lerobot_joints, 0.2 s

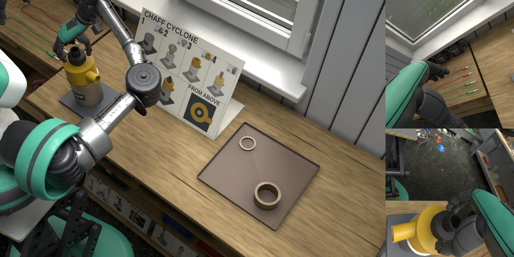R joints 101 18 -81 77 125 -87 -71, 448 47 230, 2 2 -100, -67 74 0, 63, tips 15 8 124, 23 85 125, 6 86 125, -10 41 66, -21 40 59. L joints 114 74 -74 123 83 -90 47, 452 258 331, 0 0 -100, -100 0 0, 96, tips 15 12 123, 21 -106 124, 4 -106 125, -13 -107 122, -28 -104 102. Torso joints 230. Base. Camera -296 -750 1262, 52 26 -82, 45 -89 0
{"right_j1.pos": 101.0, "right_j2.pos": 18.4, "right_j3.pos": -80.9, "right_j4.pos": 77.4, "right_j5.pos": 125.3, "right_j6.pos": -87.2, "right_j7.pos": -70.9, "right_grip.pos": 65, "right_thumb_x.pos": 15.2, "right_thumb_y.pos": 7.8, "right_thumb_z.pos": 124.3, "right_index_x.pos": 23.3, "right_index_y.pos": 85.2, "right_index_z.pos": 125.3, "right_middle_x.pos": 6.3, "right_middle_y.pos": 85.8, "right_middle_z.pos": 125.4, "right_ring_x.pos": -10.0, "right_ring_y.pos": 40.6, "right_ring_z.pos": 66.1, "right_little_x.pos": -21.0, "right_little_y.pos": 39.6, "right_little_z.pos": 59.4, "left_j1.pos": 114.1, "left_j2.pos": 74.4, "left_j3.pos": -73.7, "left_j4.pos": 122.6, "left_j5.pos": 83.2, "left_j6.pos": -89.7, "left_j7.pos": 47.4, "left_grip.pos": 100, "left_thumb_x.pos": 15.1, "left_thumb_y.pos": 12.0, "left_thumb_z.pos": 123.1, "left_index_x.pos": 21.1, "left_index_y.pos": -105.7, "left_index_z.pos": 124.2, "left_middle_x.pos": 4.0, "left_middle_y.pos": -106.3, "left_middle_z.pos": 125.3, "left_ring_x.pos": -12.5, "left_ring_y.pos": -106.9, "left_ring_z.pos": 121.6, "left_little_x.pos": -28.1, "left_little_y.pos": -104.4, "left_little_z.pos": 102.2, "t1.pos": 230.0, "forward.pos": 0.0, "left.pos": 0.0, "turn_left.pos": 0.0}

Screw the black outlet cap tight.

{"right_j1.pos": 102.8, "right_j2.pos": 7.4, "right_j3.pos": -82.7, "right_j4.pos": 63.0, "right_j5.pos": 127.7, "right_j6.pos": -104.7, "right_j7.pos": -95.5, "right_grip.pos": 65, "right_thumb_x.pos": 15.4, "right_thumb_y.pos": 7.2, "right_thumb_z.pos": 124.3, "right_index_x.pos": 23.3, "right_index_y.pos": 85.1, "right_index_z.pos": 125.3, "right_middle_x.pos": 6.0, "right_middle_y.pos": 85.8, "right_middle_z.pos": 125.4, "right_ring_x.pos": -10.0, "right_ring_y.pos": 40.6, "right_ring_z.pos": 66.3, "right_little_x.pos": -20.7, "right_little_y.pos": 39.6, "right_little_z.pos": 59.4, "left_j1.pos": 114.3, "left_j2.pos": 74.4, "left_j3.pos": -73.5, "left_j4.pos": 122.6, "left_j5.pos": 83.4, "left_j6.pos": -89.9, "left_j7.pos": 47.4, "left_grip.pos": 100, "left_thumb_x.pos": 15.1, "left_thumb_y.pos": 12.0, "left_thumb_z.pos": 123.1, "left_index_x.pos": 21.1, "left_index_y.pos": -105.7, "left_index_z.pos": 124.2, "left_middle_x.pos": 4.0, "left_middle_y.pos": -106.3, "left_middle_z.pos": 125.3, "left_ring_x.pos": -12.5, "left_ring_y.pos": -106.9, "left_ring_z.pos": 121.6, "left_little_x.pos": -28.1, "left_little_y.pos": -104.4, "left_little_z.pos": 102.2, "t1.pos": 228.9, "forward.pos": 0.0, "left.pos": -0.1, "turn_left.pos": 0.0}
